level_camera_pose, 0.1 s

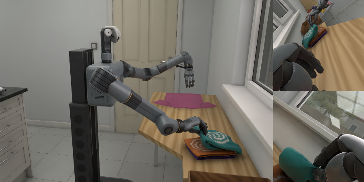R 322 500 1074, 63 74 23, 69 -68 26, 0, tips 17 46 120, 24 58 125, 6 58 125, -13 51 121. L 389 416 1722, -1 98 -18, 5 18 98, 36, tips 16 -21 123, 26 -73 125, 6 -73 124, -15 -73 121. Base. Camera 614, 0 26 97, 100 0 0
R581625518563574523569432526000t500500500i500500500m500500500r500500500 L597604680499598482505518598036t500500500i500500500m500500500r500500500 B500500500

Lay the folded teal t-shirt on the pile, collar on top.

R578627518565573523568431526000t505528483i498475488m500487494r500501500 Lm500501500
